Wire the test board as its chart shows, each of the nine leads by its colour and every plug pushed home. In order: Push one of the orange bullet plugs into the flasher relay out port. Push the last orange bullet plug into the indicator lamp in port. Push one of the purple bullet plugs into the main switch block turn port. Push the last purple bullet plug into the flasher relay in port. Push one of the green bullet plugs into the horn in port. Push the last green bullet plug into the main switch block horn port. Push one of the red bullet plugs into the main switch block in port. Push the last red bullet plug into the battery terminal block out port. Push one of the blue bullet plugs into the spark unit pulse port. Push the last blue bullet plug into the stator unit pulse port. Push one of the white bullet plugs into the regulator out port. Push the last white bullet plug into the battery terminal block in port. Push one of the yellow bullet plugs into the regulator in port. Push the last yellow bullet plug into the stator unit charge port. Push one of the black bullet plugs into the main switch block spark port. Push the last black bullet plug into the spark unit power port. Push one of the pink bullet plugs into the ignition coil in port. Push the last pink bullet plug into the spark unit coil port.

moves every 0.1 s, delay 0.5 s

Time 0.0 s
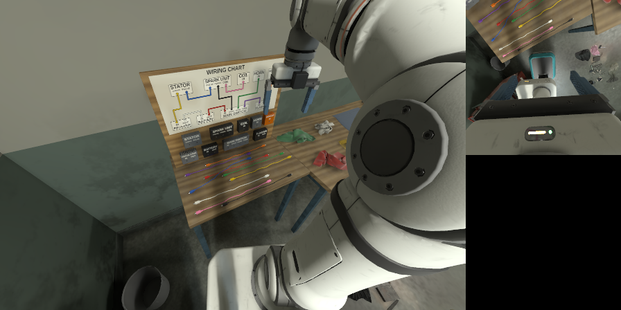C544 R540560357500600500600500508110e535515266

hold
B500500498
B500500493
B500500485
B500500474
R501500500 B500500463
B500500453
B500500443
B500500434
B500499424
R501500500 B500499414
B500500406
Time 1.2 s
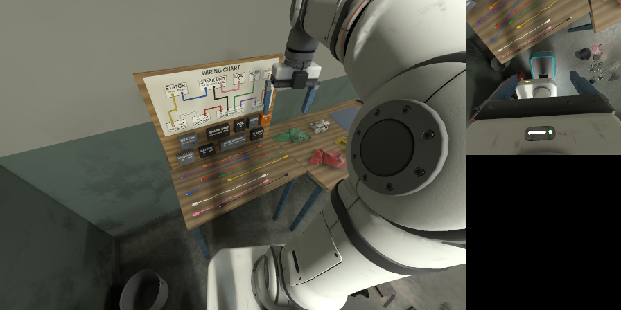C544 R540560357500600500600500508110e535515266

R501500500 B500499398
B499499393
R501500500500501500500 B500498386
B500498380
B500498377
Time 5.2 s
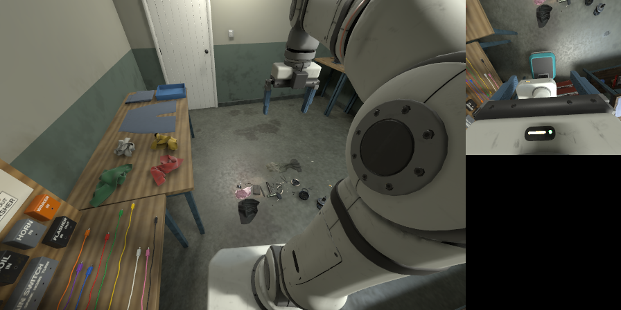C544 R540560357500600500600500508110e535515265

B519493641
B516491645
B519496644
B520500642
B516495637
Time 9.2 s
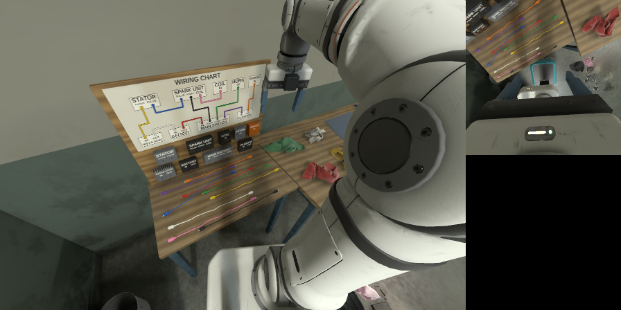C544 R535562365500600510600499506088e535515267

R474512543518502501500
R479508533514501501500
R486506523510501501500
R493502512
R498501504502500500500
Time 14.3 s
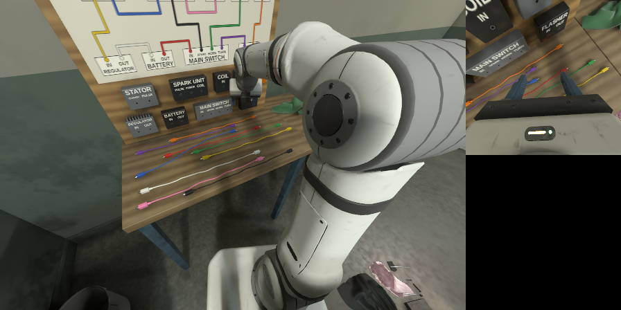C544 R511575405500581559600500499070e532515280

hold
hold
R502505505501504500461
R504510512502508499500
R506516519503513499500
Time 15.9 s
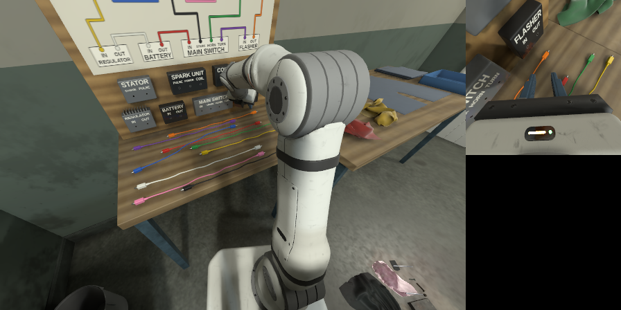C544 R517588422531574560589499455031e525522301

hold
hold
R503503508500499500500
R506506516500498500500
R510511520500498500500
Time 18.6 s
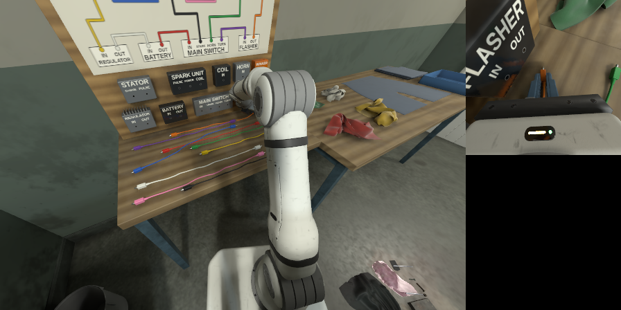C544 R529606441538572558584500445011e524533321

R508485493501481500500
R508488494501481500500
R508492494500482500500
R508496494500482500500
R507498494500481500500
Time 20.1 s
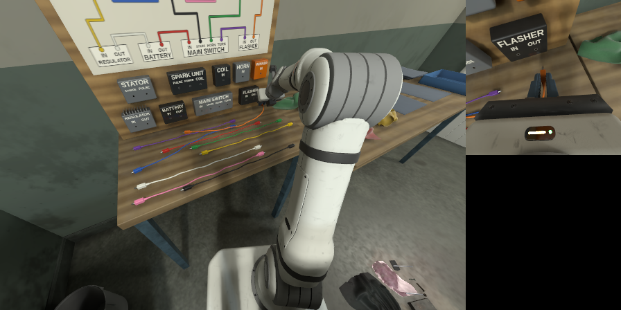C544 R536590432480571568596500528011e539522304

hold
R500499500
hold
hold
R498498504500499500500
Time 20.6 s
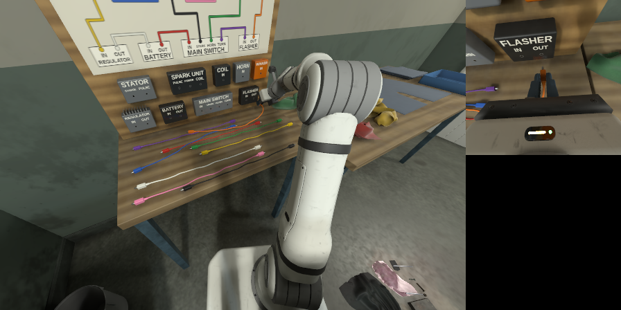C544 R533592438468571563589500546011e541526312

R495497508
R494497511
R494497510
R495498509501499500500
R496499509
R496500508501500501500
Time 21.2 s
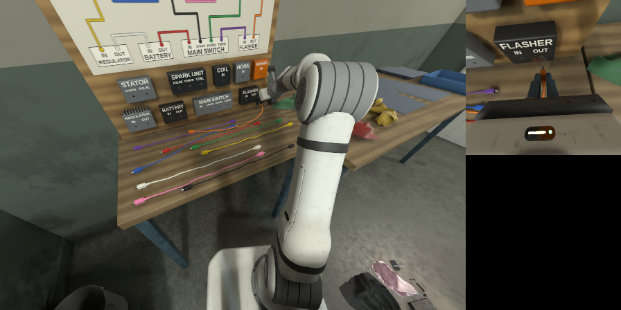C544 R533591440467570563589500546011e541527313

R496501509
R495501511
R495501511
R498501505
R500501500501501500500
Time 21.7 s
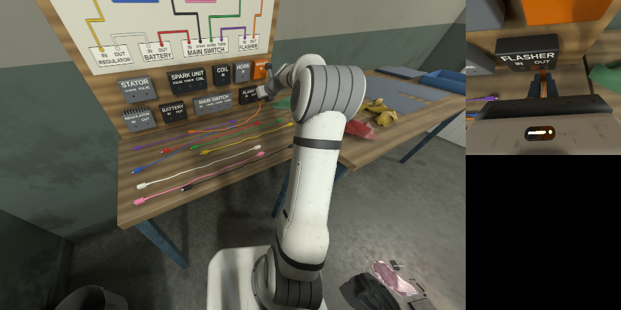C544 R530590445467570563588500547011e541529317

R501501499
R501501499500500500500
hold
hold
R500501498
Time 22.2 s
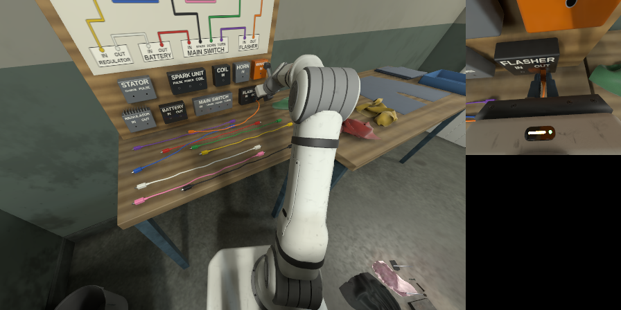C544 R529590446466570563588500547011e540530319

R499501498
hold
hold
R497501503500499500500
R496502508501499501500
R496502509
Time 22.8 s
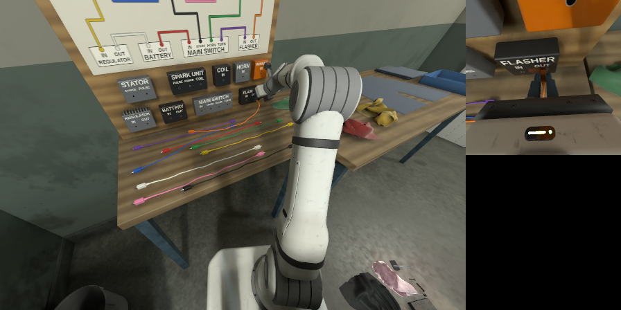C544 R529590446466570563588500547011e540530318

R496502508
R497502506501501500500
R498502503501501500510
R499502502501500500509
hold
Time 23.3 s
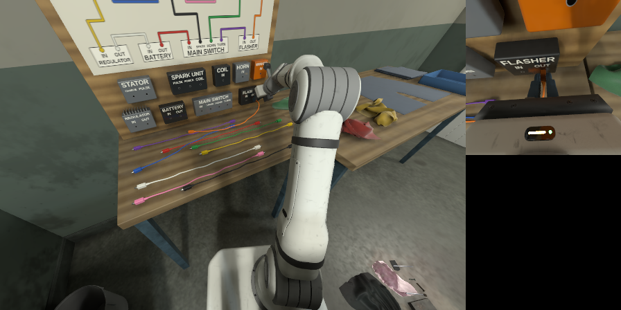C544 R529590447466570563588500547011e540530319

hold
R501497499500500500500
R504492492
R505483484500499500500
R500470480500493499500
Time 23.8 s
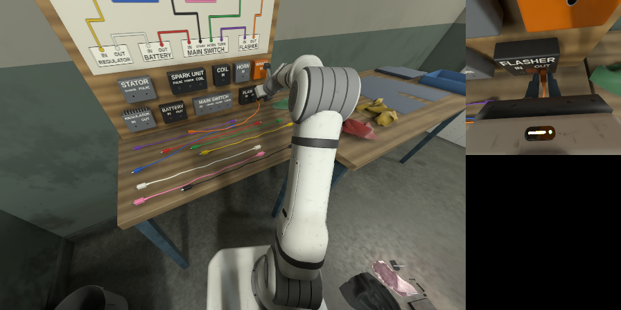C544 R529591446467570563588500547021e540530319

R491463481499487499500
R481465483498483499500
R472474482498481499500
R465490480498480498500
R460503477499480498500
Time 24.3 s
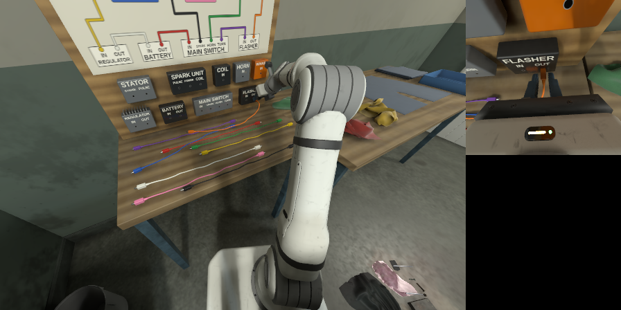C544 R530588444466570563588500547020e541528316

R457511475499480498500
R456514474499480498500
R457516473499480498500
R458515473499480498500
R457515473499480498500
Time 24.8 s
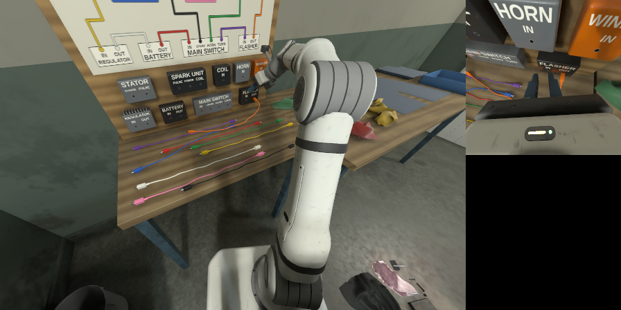C544 R520574434452572550571499570020e540526312

R457515473499480498500
R458515473498480498500
R459515473498480498500
R458515474499480498500
R458515474499480499500
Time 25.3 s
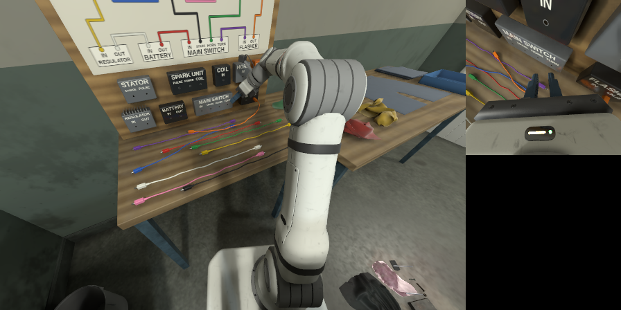C544 R497581420440575529542498591020e534526311

R460516476499483499500
R463518480499486499500
R471518487500492499500
R480515494500496500500
R490508498500499500500
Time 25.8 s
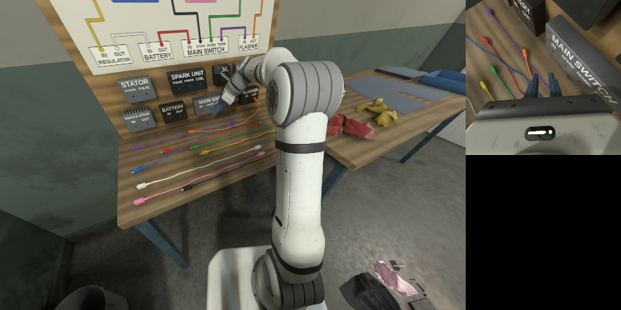C544 R475589406437578505507499600020e527527313

hold
hold
hold
R501508496500499500500
R502516493500497500500
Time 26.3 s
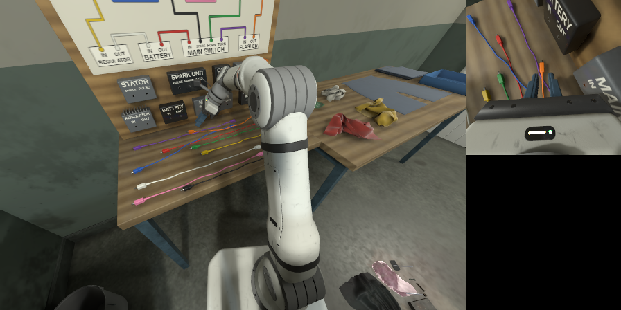C544 R459597398439579492487500599020e520530316

R501518493
R500514495500498500500
R498510497
R496507501
R492504505
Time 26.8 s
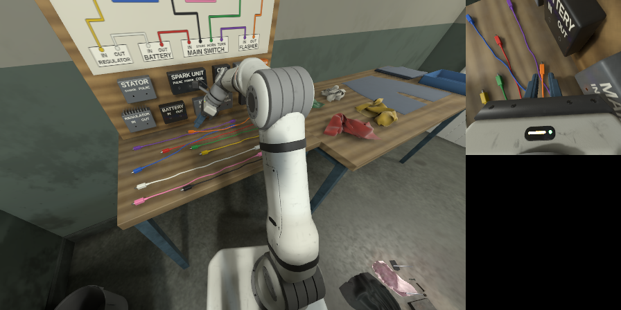C544 R458599397439579491486500599020e520530316

R489501506
R487501503
R487502500
R490503498
R494504499
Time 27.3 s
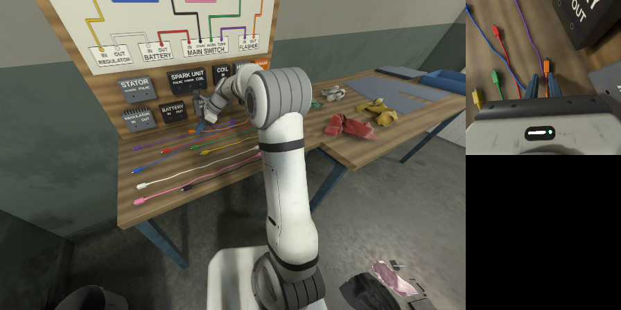C544 R457606395439579490483500599020e519531317

R497504499500500500480
hold
hold
hold
hold
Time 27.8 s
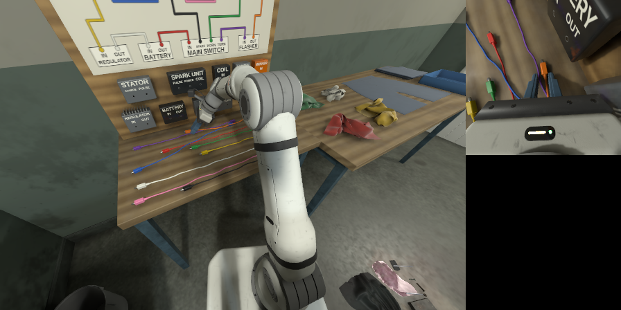C544 R452606397439579490483500599020e517532319

hold
hold
hold
R499504500499500500524
hold
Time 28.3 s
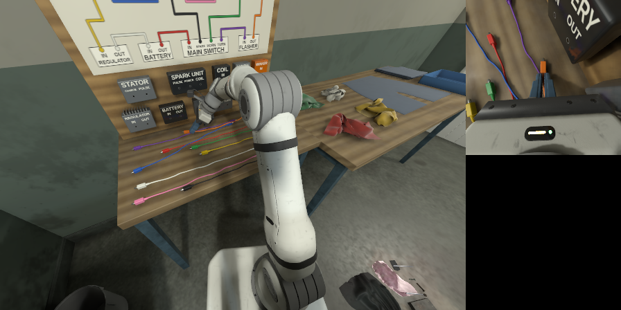C544 R451606397439578490483499599005e517532319

hold
R500504498500500499500
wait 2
R502499497
R507489498
R512480500
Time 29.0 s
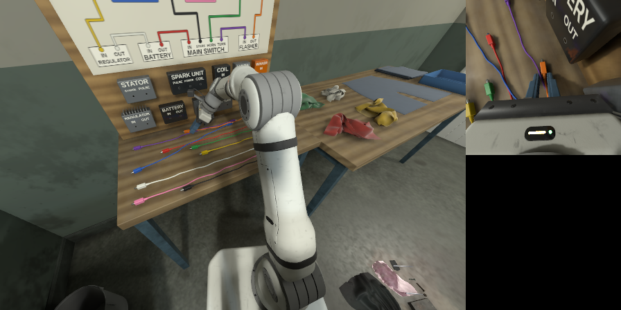C544 R451606397438578490483499599020e517532319

R513477502
R509484502
hold
R501497500
hold
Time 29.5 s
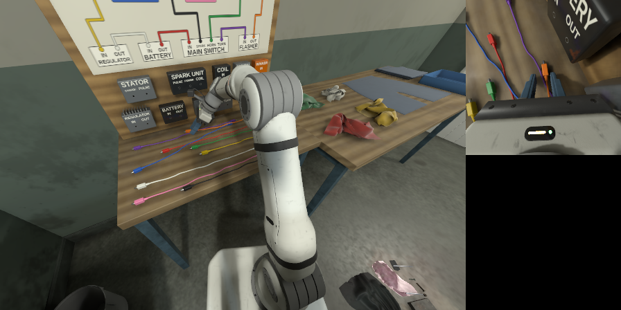C544 R453605397439579490483500599029e517532318

hold
R493507499499500503507
R485514498499500506500
R482518497499500507500
R484516497499500506500
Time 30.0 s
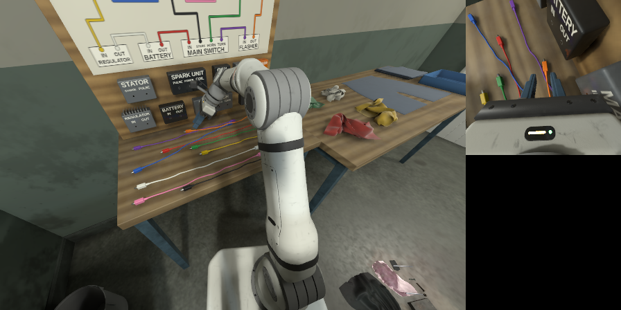C544 R456598397439579490483500599029e519530317

R489512497499500504500
R493510498
R497506499500500501500
hold
hold
